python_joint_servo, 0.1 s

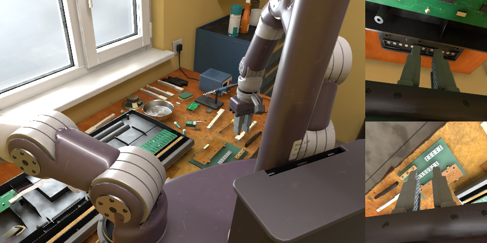R joints 14 9 36 110 0 26 -15, 359 -265 970, -1 0 -100, -1 100 0, 23. L joints 49 73 13 46 13 29 -28, 486 639 842, 31 19 -93, -52 86 0, 20. Torso joints 754. Base. Camera -290 260 1553, 74 -35 -57, -40 -91 4
right.servo_j([0.252, 0.157, 0.621, 1.918, -0.001, 0.452, -0.263])
right.gripper.move(0.023)
left.servo_j([0.853, 1.269, 0.221, 0.795, 0.231, 0.508, -0.492])
left.gripper.move(0.020)
torso.move(0.754)
base.move(0.000, 0.000, 0.000)

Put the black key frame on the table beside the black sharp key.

left.servo_j([0.849, 1.307, 0.208, 0.761, 0.243, 0.502, -0.497])
base.move(0.000, 0.000, -0.001)
